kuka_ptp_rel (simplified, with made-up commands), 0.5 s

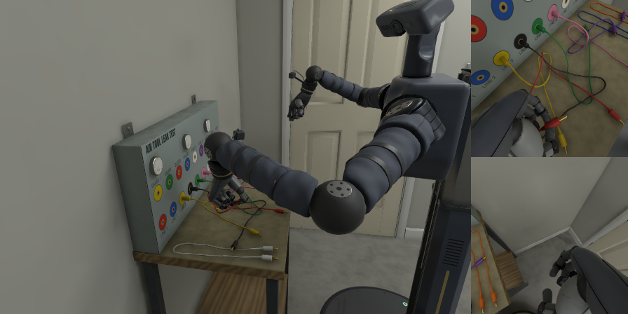R joints 55 70 -35 119 79 -96 91, 466 -302 1050, -8 52 -85, 70 -58 -42, 11, tips 17 28 106, 17 66 108, 6 43 74, -10 40 66, -22 39 60. L joints 53 65 -47 96 91 -87 21, 473 327 947, -52 -22 -83, -85 24 47, 1, tips 17 -35 105, 18 -58 108, 7 -45 63, -10 -42 56, -22 -42 51. Torso joints 682. Base. Camera 170 988 1369, 40 -85 -35, -91 -41 -5

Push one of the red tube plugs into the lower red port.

R: GRIP(10.8)
L: PTP_REL {A1 -1.59, A2 2.11, A3 1.46, A4 -5.99, A5 -0.67, A6 1.68, A7 30.31}
L: GRIP(0.0)
